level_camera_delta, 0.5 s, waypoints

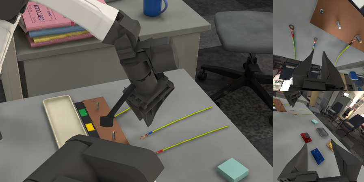R 133 575 391, 39 32 86, 82 -55 -17, 75. L 33 658 840, 33 90 28, -63 0 78, 28. Camera 696, 1 56 83, 100 -2 0

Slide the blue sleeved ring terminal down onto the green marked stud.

L513501493
